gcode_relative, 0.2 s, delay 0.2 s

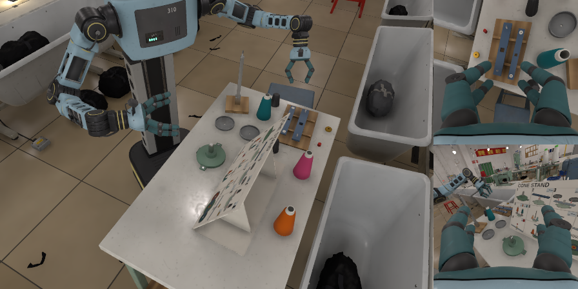R 443 -135 289, 25 97 -7, 94 -26 -22, 112, tips 19 -66 131, 19 66 131, -19 66 131, -19 -66 131. L 416 470 195, 46 -18 -87, -66 -73 -19, 46, tips 19 31 131, 19 -31 131, -19 -31 131, -19 31 131. Base. Camera 1119 -396 942, -56 37 -74, 52 85 3

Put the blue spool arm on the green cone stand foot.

T2 G91 G1 X23.8 Y-3.4 Z-20.6 A2.3 B5.9 C-1.6 S49.7
